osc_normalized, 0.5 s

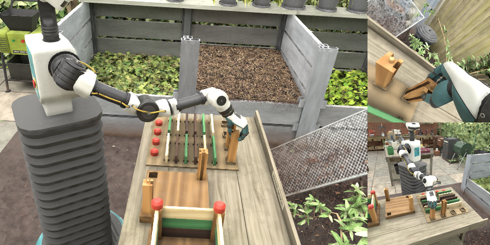R 672 -411 165, 0 0 -100, 87 -50 0, 22, tips 15 27 124, 21 64 126, 4 64 125, -13 58 122, -28 61 109. Base. Camera -214 -1418 1045, 43 73 -53, 87 -48 5

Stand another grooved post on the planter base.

[-0.013, -0.025, 0.123, -0.001, -0.003, 0.007, 0.85, 0.000, 0.000, 0.000, 0.000, 0.000, 0.000, 0.000, 0.000, 0.000, 0.000, 0.000, 0.000, 0.000, 0.000, 0.000, 0.000, 0.000, 0.000]
